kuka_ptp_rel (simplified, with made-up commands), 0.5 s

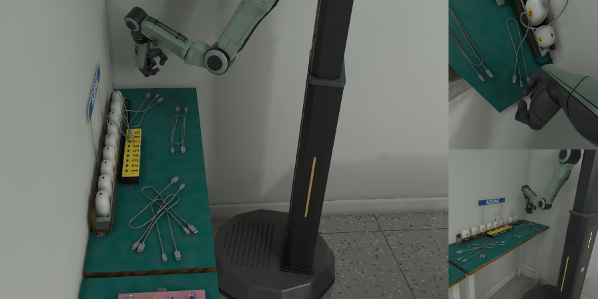R joints 11 21 91 -24 -109 -55, 524 -204 164, -54 -61 -58, 61 18 -77, 5, tips 22 39 129, 24 75 131, 8 53 90, -13 48 80. Torso joints 755. Base. Camera -9 1732 1114, 11 -82 -56, -99 -16 4

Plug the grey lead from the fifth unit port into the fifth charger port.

PTP_REL {A1 0.49, A2 3.31, A3 -9.94, A4 3.92, A5 0.05, A6 -26.92}
GRIP(5.5)
